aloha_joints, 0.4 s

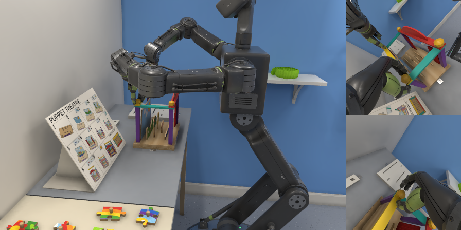R joints 122 36 -124 110 87 -99 143, 459 -254 1027, 0 0 -100, 21 -98 0, 37, tips 15 21 124, 24 73 125, 6 73 126, -10 41 62, -22 40 55. L joints 90 28 -83 87 117 -72 -50, 460 17 1026, 0 0 -100, 27 96 0, 37, tips 15 -21 125, 24 -72 125, 6 -73 125, -10 -41 61, -22 -40 56. Torso joints 429. Base. Camera 166 1316 1413, 10 -94 -32, -99 -11 2
[1.570, 0.490, -1.455, 1.510, 2.046, -1.253, -0.874, 0.38, 0.015, -0.021, 0.125, 0.024, -0.072, 0.125, 0.006, -0.073, 0.125, -0.010, -0.041, 0.061, -0.022, -0.040, 0.056, 2.125, 0.625, -2.161, 1.913, 1.525, -1.729, 2.495, 0.39, 0.015, 0.021, 0.124, 0.024, 0.073, 0.125, 0.006, 0.073, 0.126, -0.010, 0.041, 0.062, -0.022, 0.040, 0.055, 0.429, 0.000, 0.000, 0.000]

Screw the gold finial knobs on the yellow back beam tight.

[1.734, 0.619, -1.661, 1.852, 1.625, -0.889, 0.131, 0.38, 0.015, -0.021, 0.125, 0.024, -0.073, 0.125, 0.006, -0.073, 0.125, -0.010, -0.041, 0.065, -0.021, -0.039, 0.059, 2.181, 0.870, -2.172, 2.158, 1.197, -1.451, 1.918, 0.39, 0.015, 0.021, 0.124, 0.024, 0.072, 0.125, 0.007, 0.072, 0.126, -0.010, 0.041, 0.065, -0.021, 0.039, 0.058, 0.429, 0.000, 0.000, 0.000]
